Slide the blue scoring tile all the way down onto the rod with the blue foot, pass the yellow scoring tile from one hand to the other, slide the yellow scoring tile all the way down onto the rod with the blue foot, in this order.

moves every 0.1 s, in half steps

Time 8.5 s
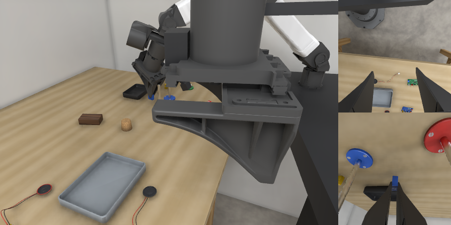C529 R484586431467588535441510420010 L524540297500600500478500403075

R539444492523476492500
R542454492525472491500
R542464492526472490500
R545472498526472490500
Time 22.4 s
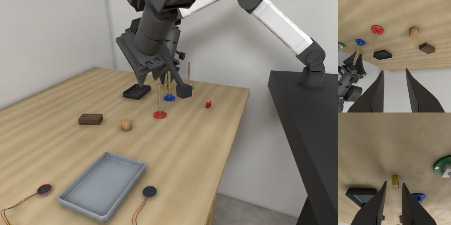C529 R495589460479588457586497450028 L487552384468567567418515445039

R501504497499500498472
hold
hold
hold
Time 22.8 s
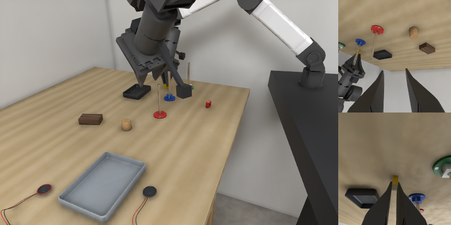C529 R495589460479588457586496450010 L487552384468567567418515445039

hold
hold
R507476500496504498500
R516446500491508496500
R524428493484514496500
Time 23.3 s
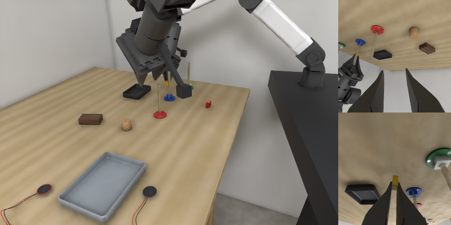C529 R497584460480586454585492447010 L487552384468567567418515445039

R528422493478520494500
R527432491474524492500
R526444485473526490500
R526456481472526488500
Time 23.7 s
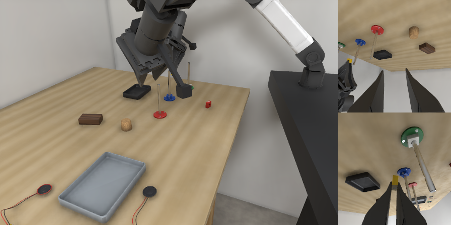C529 R503573457477579443574476437010 L487552384468567567418515445039

R523462480472524488500
R523466480472524488500
R525468479471524486500
R525468479471524486500
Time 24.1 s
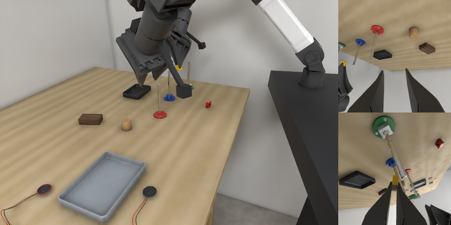C529 R507567453473570433560458432010 L487552384468567567418515445039

R521470481471524486500
R520470479470522485500
R519470480470522485500 L503502505501502502500
R519470480470522485500 L516502528507508505500
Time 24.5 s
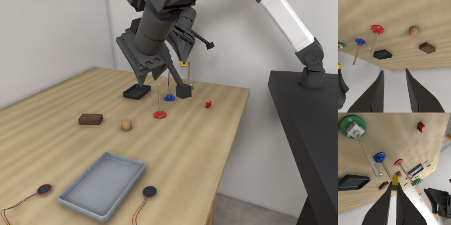C529 R510563450469560426547442433010 L487552385468566568417515446039

R517470481470522485500 L528502553515516510500
R515470482470520485500 L543496575520524514500
R516470484470520485500 L549488582522528518500
R514470485470520485500 L553484585524528518500
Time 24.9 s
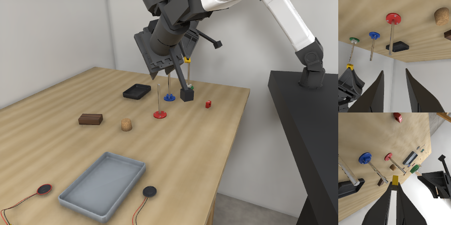C529 R513557446463547420528423443010 L495552400474554580408513462039

R514470485470520485500 L555486584524528518500
R513470486469518486500 L558488582524528518500
R512472489470518485500 L559494579524528518497
R509474492471516486500 L563500577523528517500
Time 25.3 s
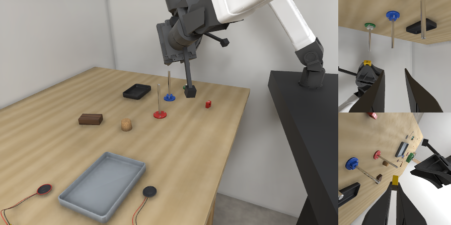C529 R516552444457535416513411457010 L506549416484535592402505481036

R509476492474514487500 L565502573522528515500
R506480494481510490500 L561502566520526514500
R506484494484508493500 L556500558519524512500
L547500547515520510500
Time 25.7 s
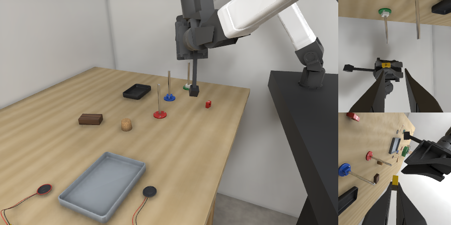C529 R517550442454527415505405468010 L518548428497521598400497498036

L534498536511516507500
L520498523
hold
hold
hold
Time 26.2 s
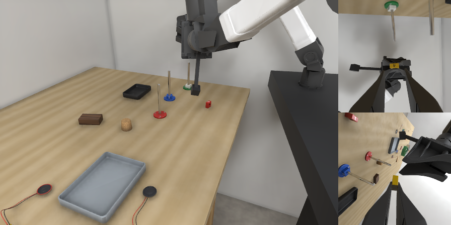C529 R517550442454527415504405468010 L521548432502518598400495503036

R501492502 L502500520501500502500
L500500537502500503500
R500494500498502501500 L500502544
L500504541501498502497
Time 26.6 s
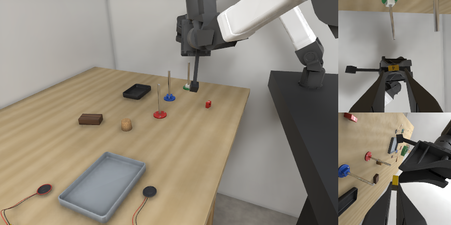C529 R517550442453526415504405468010 L521547438501517599400493502036

L500504532500498500497
R501494502 L500506523
L500506512500500500500
L500506504
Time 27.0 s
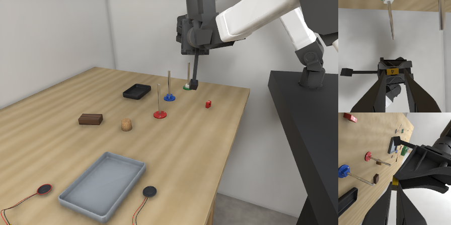C529 R517550442453526415504405469010 L521547442500516599400493502033

hold
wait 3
L504506502499500498494
L506506503499500498467
hold
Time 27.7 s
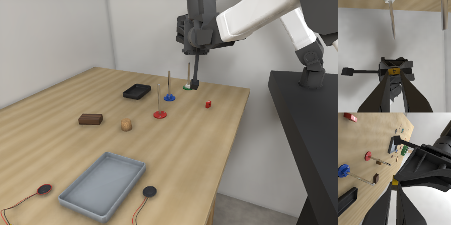C529 R517550442453526416504405469010 L521547442501516599400493502019

hold
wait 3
R501494502500500500515
hold
hold
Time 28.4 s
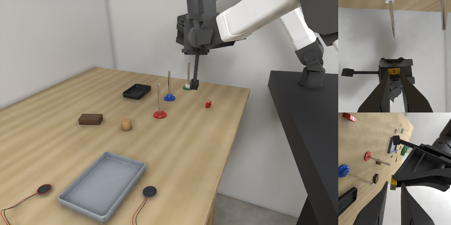C529 R517549442453526415504405469025 L521547442501516599400494502019

hold
R503496514503500501500
R511490535505500501500
R524490537513496499506
R539494519525492495500
